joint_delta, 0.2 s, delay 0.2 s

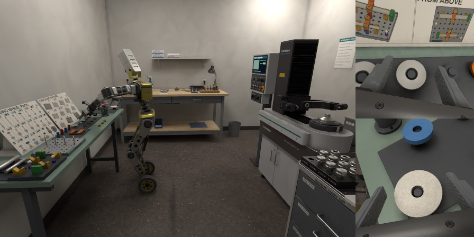R joints 112 110 -129 123 -60 49 -68, 322 -302 39, 35 68 -64, 89 -46 0, 94. L joints 92 53 -118 110 -152 34 74, 543 176 21, 71 -29 -65, -38 -93 0, 67. Torso joints 406. Base. Camera -49 2057 501, -16 -95 -27, -99 17 0

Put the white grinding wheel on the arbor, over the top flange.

R433468505483538444444500 L447499531479472492494500 B500500500
